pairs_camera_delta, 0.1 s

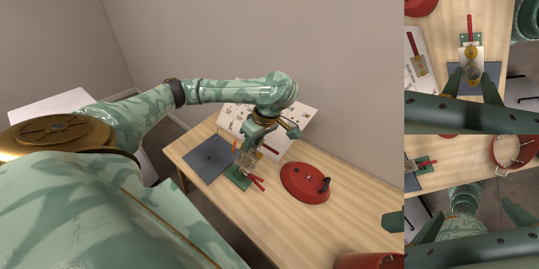R 278 138 135, 0 67 74, 70 53 -47, 110. L 173 38 475, -1 67 74, -88 35 -32, 37. Base. Camera 622, 0 -66 -75

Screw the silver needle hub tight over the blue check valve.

R: position x=+0 y=+0 z=+0 | L: position x=+0 y=+0 z=-1 rotation rx=+0.0 ry=-4.6 rz=-5.2 | base forward=+0 left=+0 turn_left=+0.0
